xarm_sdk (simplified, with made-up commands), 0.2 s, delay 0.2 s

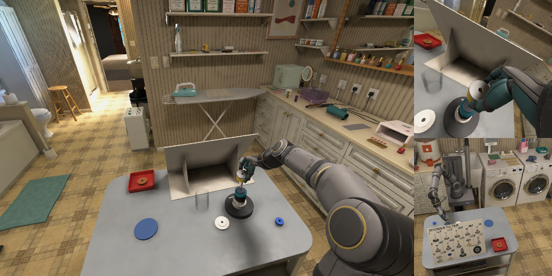R 526 -117 1044, 1 34 -94, 100 -3 0, 26, tips 13 13 105, 13 67 105, 5 36 56. Base. Camera 27 139 1537, 84 -19 -51, -22 -98 0
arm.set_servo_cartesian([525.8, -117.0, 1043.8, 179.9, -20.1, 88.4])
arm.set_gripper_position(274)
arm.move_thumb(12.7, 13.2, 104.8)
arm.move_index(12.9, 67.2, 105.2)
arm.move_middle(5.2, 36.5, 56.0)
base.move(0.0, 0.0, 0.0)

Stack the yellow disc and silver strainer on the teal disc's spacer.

arm.set_servo_cartesian([523.5, -117.8, 1035.4, 179.9, -20.1, 88.4])
arm.set_gripper_position(118)
arm.move_thumb(12.9, 19.3, 104.4)
arm.move_index(13.3, 61.7, 104.7)
arm.move_middle(5.2, 36.4, 56.7)
base.move(0.1, -0.2, 0.0)
